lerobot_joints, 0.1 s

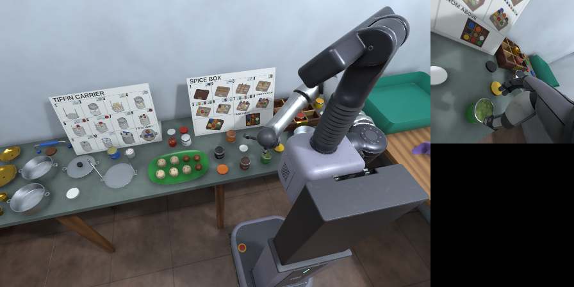R joints 97 9 64 129 -107 -103 172, 308 -2 89, 0 0 -100, 64 -77 0, 55, tips 12 5 104, 20 73 105, 6 73 105, -8 34 55. Torso joints 754. Base. Camera -264 340 916, 62 -11 -78, -20 -98 -2
{"j1.pos": 96.8, "j2.pos": 8.9, "j3.pos": 63.6, "j4.pos": 129.5, "j5.pos": -106.6, "j6.pos": -102.8, "j7.pos": 172.0, "grip.pos": 68, "thumb_x.pos": 12.2, "thumb_y.pos": 5.4, "thumb_z.pos": 104.2, "index_x.pos": 20.3, "index_y.pos": 72.6, "index_z.pos": 105.2, "middle_x.pos": 5.7, "middle_y.pos": 72.6, "middle_z.pos": 105.1, "ring_x.pos": -8.2, "ring_y.pos": 33.9, "ring_z.pos": 55.2, "t1.pos": 754.4, "forward.pos": 0.0, "left.pos": 0.0, "turn_left.pos": 0.0}

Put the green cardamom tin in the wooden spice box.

{"j1.pos": 93.3, "j2.pos": 7.7, "j3.pos": 65.8, "j4.pos": 128.7, "j5.pos": -107.6, "j6.pos": -106.4, "j7.pos": 172.6, "grip.pos": 68, "thumb_x.pos": 12.3, "thumb_y.pos": 5.9, "thumb_z.pos": 104.2, "index_x.pos": 20.2, "index_y.pos": 72.0, "index_z.pos": 105.2, "middle_x.pos": 5.6, "middle_y.pos": 72.0, "middle_z.pos": 105.1, "ring_x.pos": -8.2, "ring_y.pos": 34.1, "ring_z.pos": 54.9, "t1.pos": 754.6, "forward.pos": -0.1, "left.pos": 0.0, "turn_left.pos": 0.0}
